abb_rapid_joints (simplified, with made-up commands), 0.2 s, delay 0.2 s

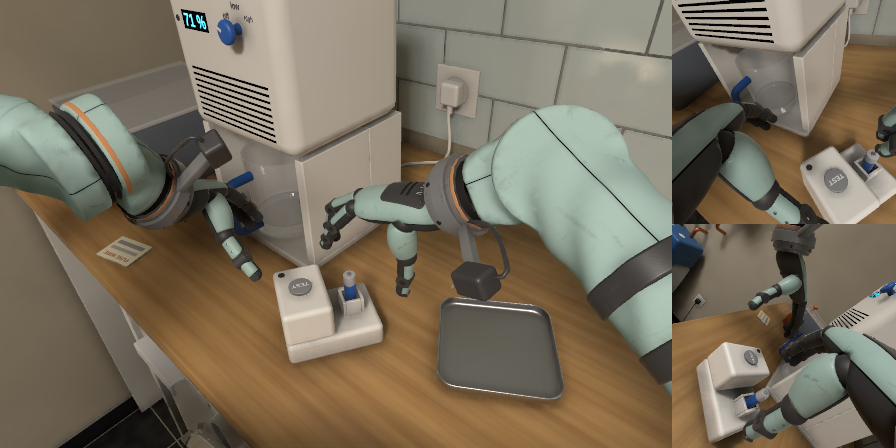R joints -43 84 85 124 157 -73 -14, 368 -334 131, 21 23 -95, 55 77 31, 75, tips 13 -5 105, 18 83 106, 3 83 105. L joints 143 22 -81 96 108 -84 158, 413 -219 124, -5 -52 -85, -98 -16 15, 81, tips 13 22 97, 18 -100 97, 3 -102 98. Torso joints 123. Camera 16 -324 425, 82 4 -57, -1 -100 -7
T_ROB_R: MoveAbsJ [-43.0,83.6,84.9,123.9,157.1,-72.8,-13.6], v10, fine, tool0;
T_ROB_R: g_MoveTo 75.4;
T_ROB_R: Set_thumb [12.8,-4.8,104.7];
T_ROB_R: Set_index [18.0,83.3,105.5];
T_ROB_R: Set_middle [3.3,83.1,105.4];
T_ROB_L: MoveAbsJ [143.2,21.7,-81.1,96.4,108.5,-83.6,158.4], v10, fine, tool0;
T_ROB_L: g_MoveTo 80.6;
T_ROB_L: Set_thumb [13.1,22.1,96.7];
T_ROB_L: Set_index [17.7,-100.5,96.8];
T_ROB_L: Set_middle [3.4,-101.7,98.4];
Set_torso [122.7];

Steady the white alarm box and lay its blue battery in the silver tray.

T_ROB_R: MoveAbsJ [-44.4,86.7,84.6,119.5,156.8,-73.7,1.6], v100, fine, tool0;
T_ROB_R: g_MoveTo 75.2;
T_ROB_R: Set_thumb [12.9,-4.9,104.7];
T_ROB_R: Set_index [17.9,82.6,105.5];
T_ROB_R: Set_middle [3.4,83.0,105.4];
T_ROB_L: MoveAbsJ [143.4,20.9,-81.4,96.9,108.1,-83.4,159.6], v20, fine, tool0;
T_ROB_L: Set_thumb [13.3,22.3,96.6];
T_ROB_L: Set_index [17.7,-101.0,97.1];
T_ROB_L: Set_middle [3.4,-101.6,98.7];
